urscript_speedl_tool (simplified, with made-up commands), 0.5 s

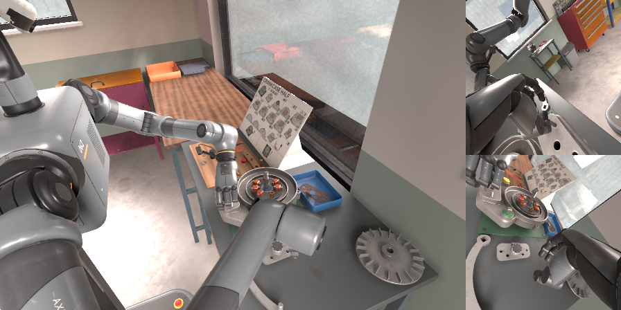R 118 569 389, 1 100 -1, 36 1 93, 30, tips 17 24 123, 26 70 125, 6 70 124, -13 41 66. L -70 590 564, 1 98 -19, -5 19 98, 10, tips 17 -28 107, 26 -65 109, 6 -44 75, -13 -40 66. Base. Camera 702, -5 58 82, 100 8 0

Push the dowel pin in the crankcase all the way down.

right: speedl(in_tool([0.000, 0.000, 0.000, 0.00, 0.00, 0.00]), a=5)
right: rq_move(174)
right: set_thumb([0.000, 0.000, 0.000])
right: set_index([0.000, 0.000, 0.000])
right: set_middle([0.000, 0.000, 0.000])
right: set_ring([0.000, 0.000, 0.000])
left: speedl(in_tool([0.001, 0.005, 0.024, 0.00, 0.00, 0.00]), a=5)
left: rq_move(225)
left: set_thumb([0.001, 0.004, 0.002])
left: set_index([0.000, 0.000, 0.000])
left: set_middle([0.000, 0.000, 0.000])
left: set_ring([0.000, 0.000, 0.000])
set_base([0.000, 0.000, 0.000])
